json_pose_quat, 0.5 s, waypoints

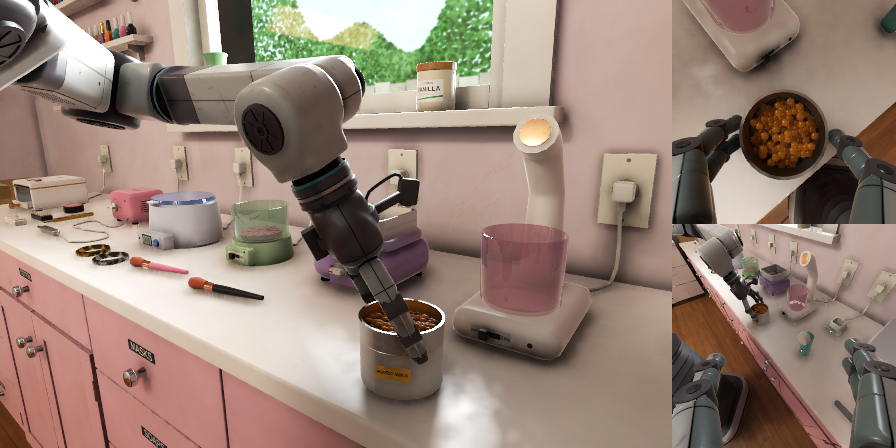R 568 -5 300, -9 82 -56, 99 13 4, 126, tips 0 -75 146, 12 74 147, -12 74 147. L 408 349 67, 43 3 -90, 7 -100 0, 92, tips 0 58 145, 12 -51 146, -12 -52 146. Camera 313 -70 272, 8 97 -23, 100 -9 -3
{"right": {"position": [0.568, -0.005, 0.300], "rotation": [0.340, -0.574, -0.672, -0.321], "gripper": 0.126, "thumb": [0.000, -0.075, 0.146], "index": [0.012, 0.074, 0.147], "middle": [-0.012, 0.074, 0.147]}, "left": {"position": [0.408, 0.349, 0.067], "rotation": [0.009, -0.975, -0.035, -0.221], "gripper": 0.092, "thumb": [0.000, 0.058, 0.145], "index": [0.012, -0.051, 0.146], "middle": [-0.012, -0.052, 0.146]}}

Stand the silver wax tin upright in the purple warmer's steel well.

{"right": {"position": [0.569, -0.005, 0.300]}, "left": {"position": [0.411, 0.349, 0.062], "rotation": [0.008, -0.974, -0.034, -0.222], "gripper": 0.082, "thumb": [0.000, 0.049, 0.145], "index": [0.012, -0.049, 0.147], "middle": [-0.012, -0.049, 0.146]}}
